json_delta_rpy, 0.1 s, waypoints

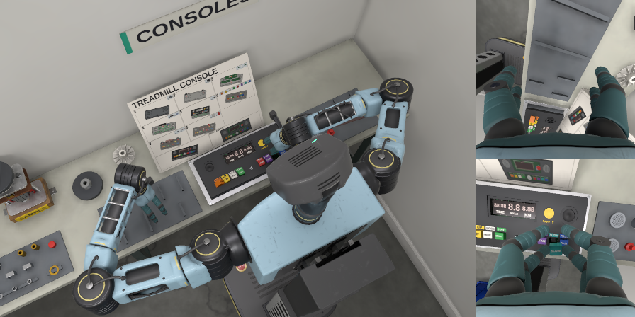R 367 -121 127, 35 4 -94, 12 -99 1, 16, tips 19 -16 131, 19 16 131, -19 17 132, -19 -17 131. L 367 344 130, 0 0 -100, 96 28 0, 112, tips 19 66 131, 19 -66 131, -19 -66 131, -19 66 131. Base. Camera -118 263 1435, 34 -17 -92, -45 -89 0

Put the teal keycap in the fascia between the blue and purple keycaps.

{"right": {"position": {"x": -4.2, "y": 6.3, "z": -42.5}, "rotation": {"roll": 0.6, "pitch": -1.5, "yaw": -6.7}, "grip": 0.15, "thumb": {"thumb_x": 0.0, "thumb_y": 0.0, "thumb_z": -0.1}, "index": {"index_x": 0.0, "index_y": -0.1, "index_z": 0.1}, "middle": {"middle_x": 0.0, "middle_y": -8.1, "middle_z": -2.4}, "ring": {"ring_x": 0.0, "ring_y": 9.0, "ring_z": -3.1}}, "left": {"position": {"x": 0.0, "y": -0.9, "z": 0.8}, "thumb": {"thumb_x": 0.0, "thumb_y": -0.4, "thumb_z": 0.3}, "index": {"index_x": 0.0, "index_y": -0.4, "index_z": 0.4}, "middle": {"middle_x": 0.0, "middle_y": -0.4, "middle_z": 0.4}, "ring": {"ring_x": 0.0, "ring_y": -0.9, "ring_z": 0.6}}, "base": {"forward": -0.1, "left": 0.4, "turn_left": 0.0}}
